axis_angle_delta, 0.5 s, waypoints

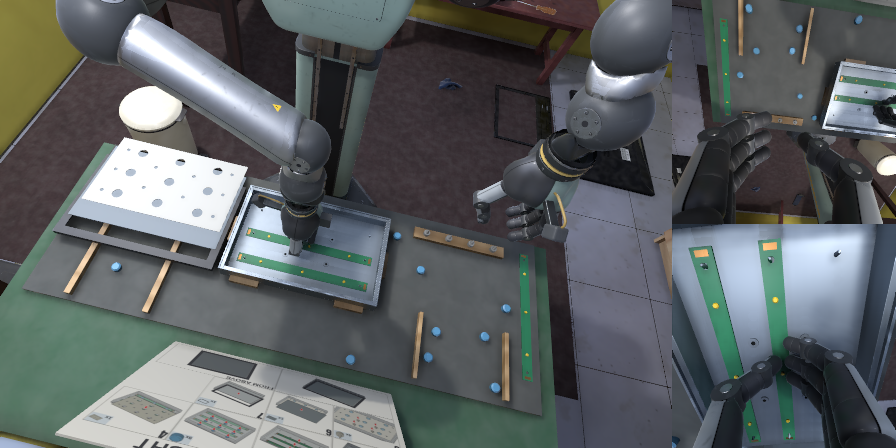R 451 41 874, -1 0 -100, -100 0 1, 2, tips 0 -11 145, 23 8 147, 0 8 146, -23 8 147. L 441 364 1110, 0 0 -100, 6 -100 0, 29, tips 0 24 144, 23 -22 147, 0 -22 147, -23 -22 147. Base. Camera 791 114 1608, -48 -1 -88, -21 97 11

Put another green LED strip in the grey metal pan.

right position: 0.0 0.1 0.7; rotation: 0.34 0.90 -0.25 0.1; gripper: 1.1; thumb: 0.0 -0.4 0.1; index: 0.0 0.5 0.0; middle: 0.0 0.5 0.0; ring: 0.0 0.5 0.0
left position: -0.1 3.5 -3.5; rotation: 0.00 0.01 1.00 32.7; gripper: 1.2; thumb: 0.0 -1.0 0.0; index: 0.0 0.9 0.0; middle: 0.0 0.9 0.0; ring: 0.0 0.9 0.0
base: 0.0 0.0 0.0
